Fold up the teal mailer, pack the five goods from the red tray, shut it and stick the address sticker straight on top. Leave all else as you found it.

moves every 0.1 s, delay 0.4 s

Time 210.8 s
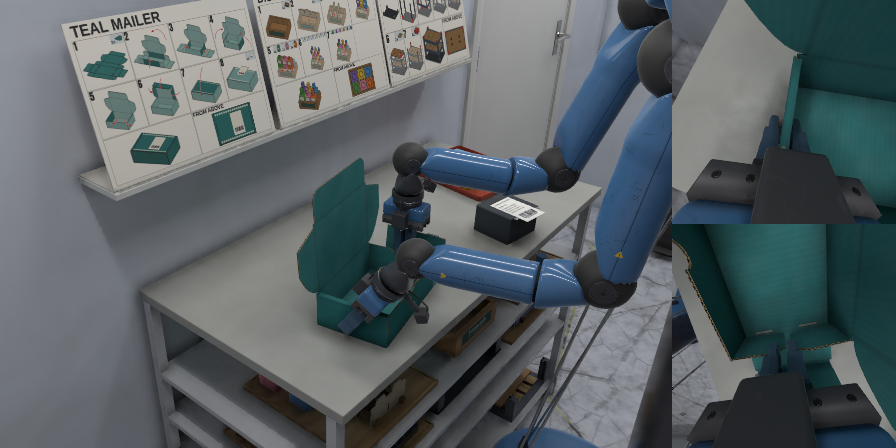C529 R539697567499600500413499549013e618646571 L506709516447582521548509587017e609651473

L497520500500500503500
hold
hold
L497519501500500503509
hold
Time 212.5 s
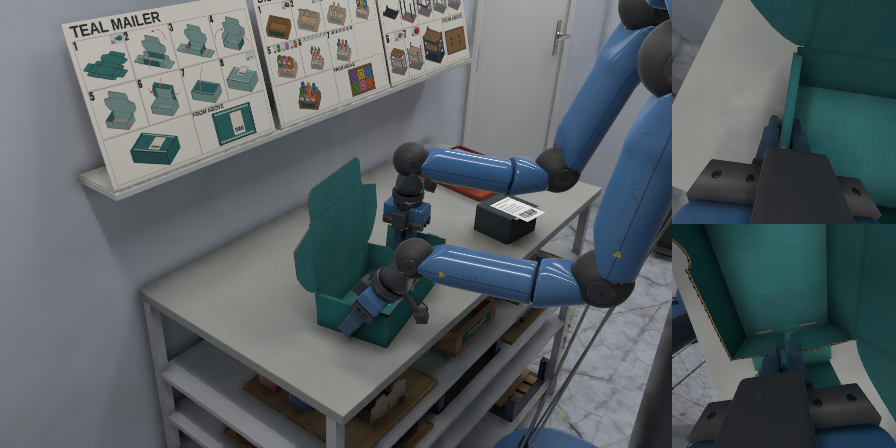C529 R539697567499600500413499549013e618646571 L506710515448583519549510587018e608651473

R506489513486528503540
R506493513486528502540
R505496513486528500540
R504500514485527498540
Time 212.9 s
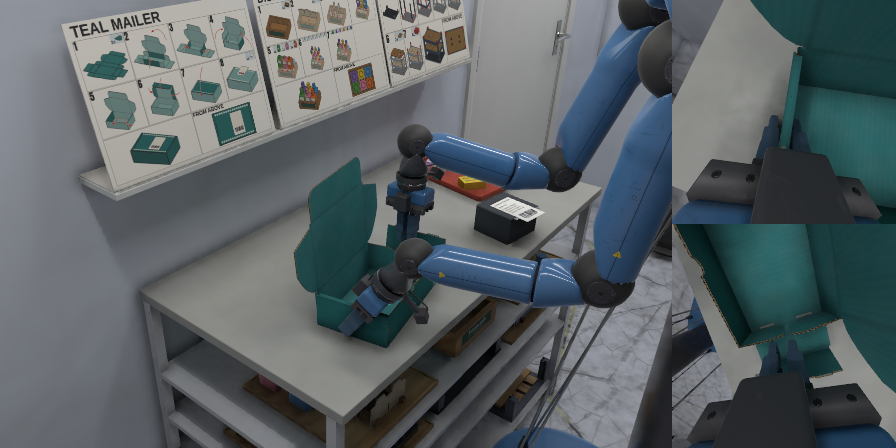C529 R541688570496600492422502562014e620647573 L506710515448583519549510587018e608651473

R503503514484527496540
R502505513483526495500
R501507513483525493500
R501508513483525492500
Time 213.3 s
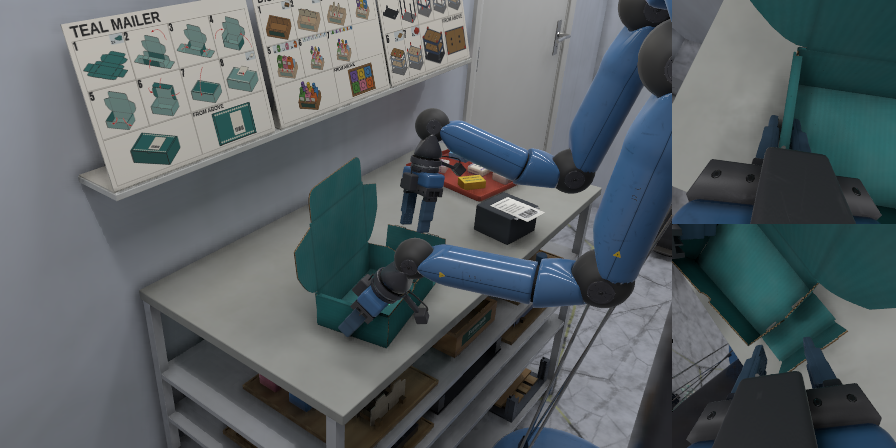C529 R545684575485596475455516588054e628649576 L506710515448583519549510587018e608651473

R500509513483524491500
R500510513483523491500
R499509511485520493500
R498507508489515494500
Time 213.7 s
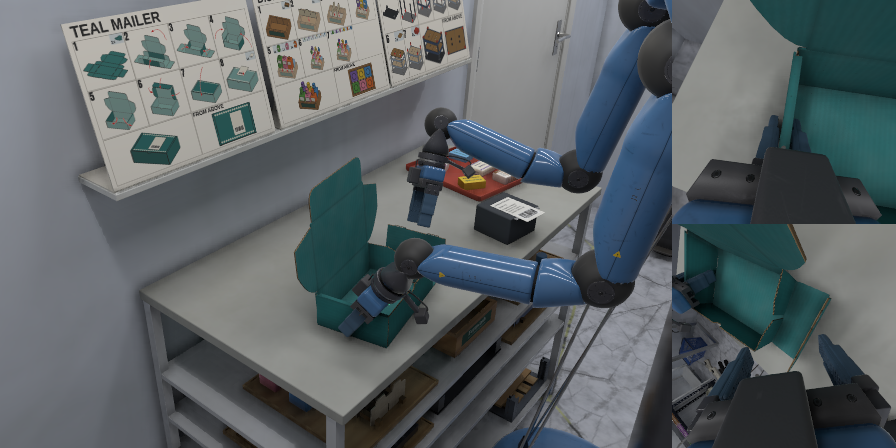C529 R548685581478588458495542591094e633650578 L506710515448583519549510587018e608651473

R497505505494508496500
hold
L497519501
hold
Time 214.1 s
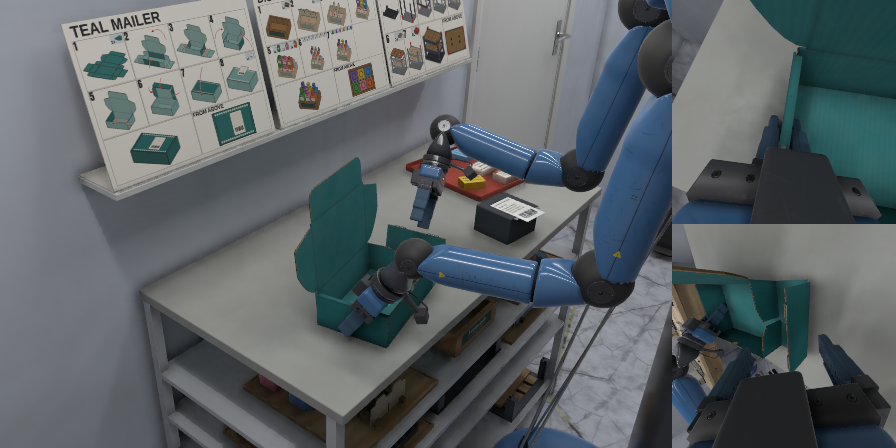C529 R549688587471579445530562573094e635650580 L506710515448583519549510587018e608651473

R497502500500500500500
hold
R495506498
R492513493
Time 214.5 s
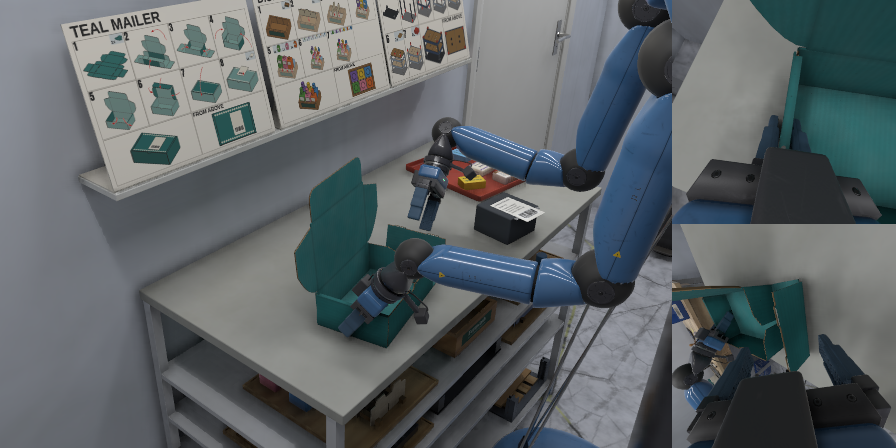C529 R549689588469576443537564567094e635650581 L506710515448583519549510587018e608651473

R490519489500501500500
R489523487
R488524486501501500500
R488524486
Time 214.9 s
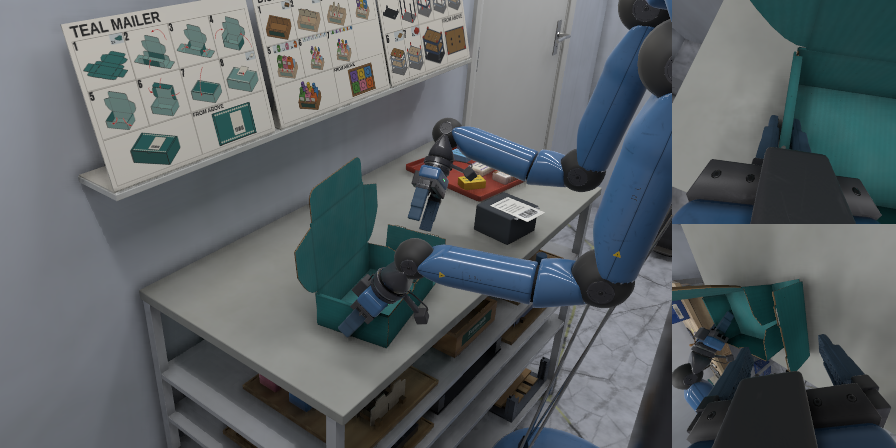C529 R549690587469576443537565567094e635650580 L506710515448583519549510587018e608651473

R490520488500501499500
R493513494
R494505495
R492499493
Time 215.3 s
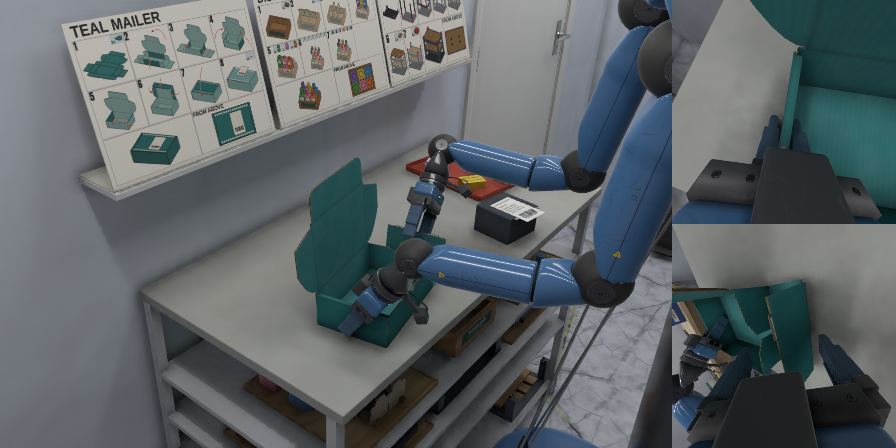C529 R546698581468577444538564567094e635650579 L506710515448583519549510587018e608651473

R492494492500500500500
R492490494
R493488494499500500500
R492487494498500501500 L497519501
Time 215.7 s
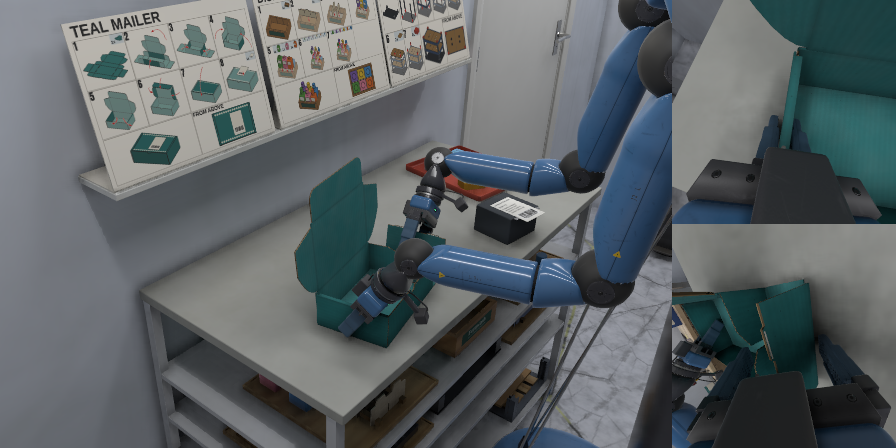C529 R544704577468577444539564566094e634650579 L506710515448583519549510587018e608651473

R492487493497500501500
R491487491
R491490491498501502500
R491492491497502504500
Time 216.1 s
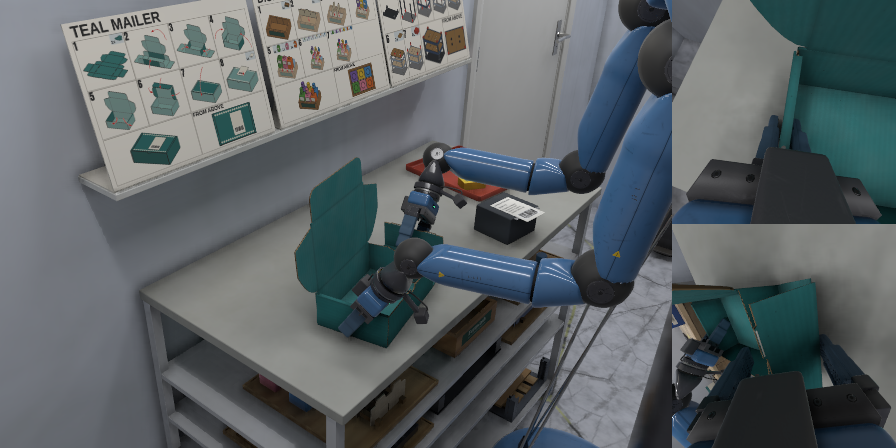C529 R542699574468577445538564567094e634650578 L506710515449584519549510587018e608651473

R489495488497503505500
R486500483496503505500
R487503484496502504500
hold
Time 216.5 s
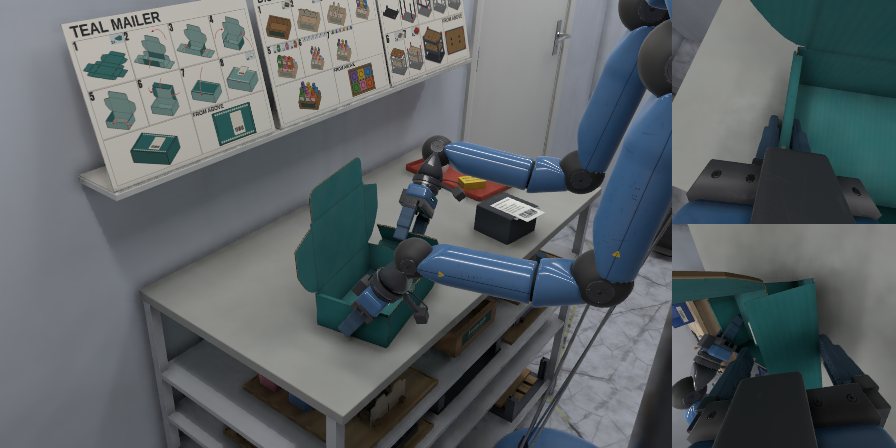C529 R540693571465574443537567564094e634650578 L506710515449584519549510587018e608651473

hold
R496502500
R496502500499501500460
hold
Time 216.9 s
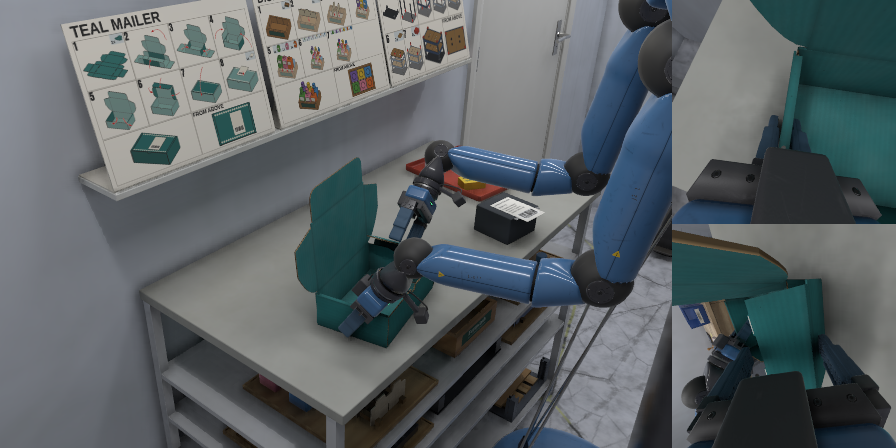C529 R536691565458569441534573560094e636651576 L506710515449584519549510587018e608651473

hold
hold
hold
hold
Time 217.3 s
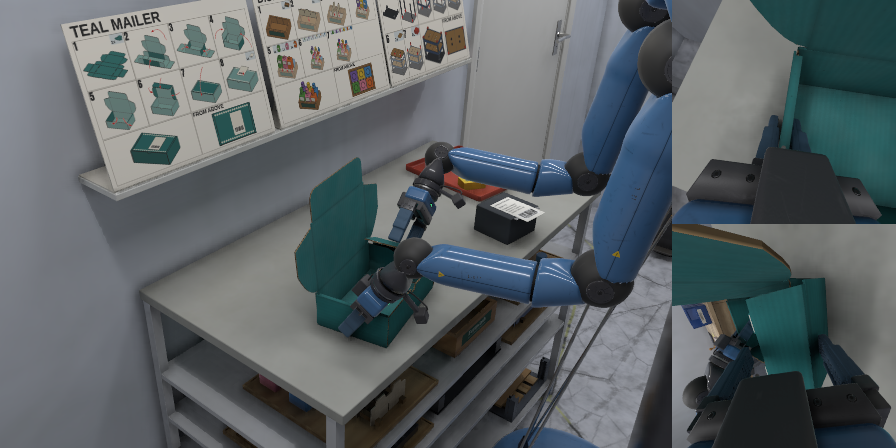C529 R536691564457568441534573559094e637651576 L506710515449584519549510587018e608651473

hold
hold
R495503500504501499493
R493506501511504498500
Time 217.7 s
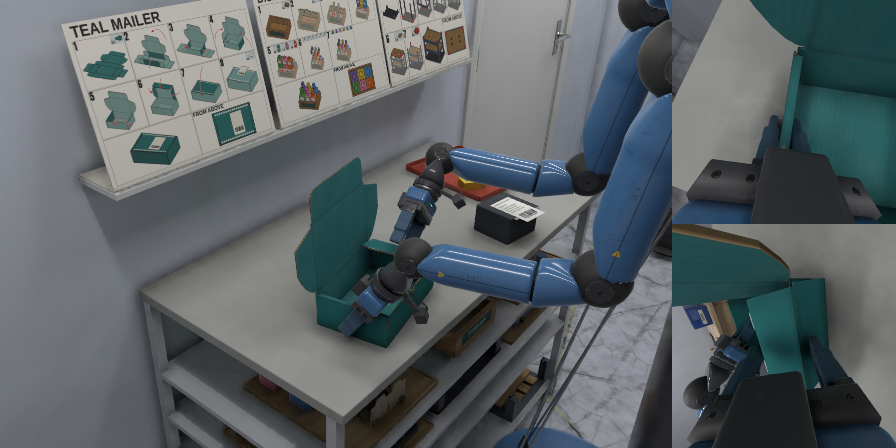C529 R536691564457568440534573559063e637651576 L506710515449584519549510587018e608651473

R492507501515506498492
R493508501517506498500
R494507501517505498493
R493507500517504499500
